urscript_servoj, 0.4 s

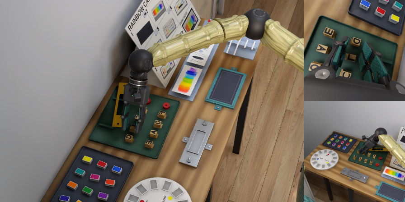R joints 92 23 94 87 115 69 -44, 774 145 52, -14 55 -82, 97 24 0, 36. Torso joints 474. Camera 130 1000 1472, 35 -53 -77, -86 -51 -3
servoj([1.6129, 0.4073, 1.6490, 1.5183, 2.0033, 1.2104, -0.7599])
rq_move(172)
set_torso([0.474])

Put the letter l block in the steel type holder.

servoj([1.6069, 0.4103, 1.6399, 1.5227, 1.9996, 1.1981, -0.7639])
